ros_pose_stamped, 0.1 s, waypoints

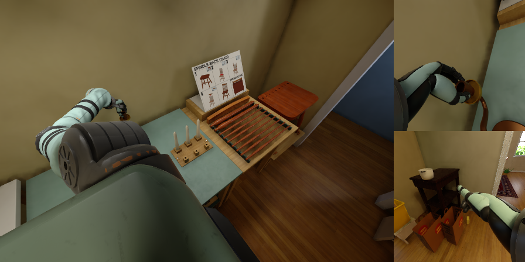R 276 -707 337, 74 6 -67, 8 -100 0, 0, tips 54 81 67, 19 68 88, 4 70 94. L 65 797 203, -3 -2 -100, -55 -83 3, 24, tips 14 -22 104, 20 -58 105, 5 -59 105. Base. Head 54 50. Camera 36 62 785, 37 52 -77, 81 -59 0
right_pose: {position: {x: 0.2763, y: -0.7072, z: 0.3373}, orientation: {x: -0.912, y: -0.038, z: -0.409, w: 0.018}}
right_gripper: {position: 0.0000}
right_thumb: {thumb_x: 0.0544, thumb_y: 0.0805, thumb_z: 0.0673}
right_index: {index_x: 0.0190, index_y: 0.0679, index_z: 0.0881}
right_middle: {middle_x: 0.0042, middle_y: 0.0704, middle_z: 0.0937}
left_pose: {position: {x: 0.0649, y: 0.7967, z: 0.2032}, orientation: {x: 0.957, y: -0.289, z: -0.011, w: 0.015}}
left_gripper: {position: 0.0238}
left_thumb: {thumb_x: 0.0137, thumb_y: -0.0220, thumb_z: 0.1041}
left_index: {index_x: 0.0200, index_y: -0.0581, index_z: 0.1049}
left_middle: {middle_x: 0.0049, middle_y: -0.0588, middle_z: 0.1049}
base: {forward: 0.0000, left: 0.0000, turn_left: 0.000}
head: {pan: 0.943, tilt: 0.873}

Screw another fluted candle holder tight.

right_pose: {position: {x: 0.2771, y: -0.7070, z: 0.3374}, orientation: {x: -0.912, y: -0.035, z: -0.407, w: 0.017}}
right_thumb: {thumb_x: 0.0540, thumb_y: 0.0808, thumb_z: 0.0671}
right_index: {index_x: 0.0191, index_y: 0.0670, index_z: 0.0877}
right_middle: {middle_x: 0.0043, middle_y: 0.0701, middle_z: 0.0938}
left_pose: {position: {x: 0.0632, y: 0.7996, z: 0.2032}, orientation: {x: 0.835, y: -0.551, z: -0.008, w: 0.014}}
left_gripper: {position: 0.0089}
left_thumb: {thumb_x: 0.0124, thumb_y: -0.0296, thumb_z: 0.1022}
left_index: {index_x: 0.0196, index_y: -0.0555, index_z: 0.1044}
left_middle: {middle_x: 0.0053, middle_y: -0.0551, middle_z: 0.1038}
head: {pan: 0.942, tilt: 0.873}
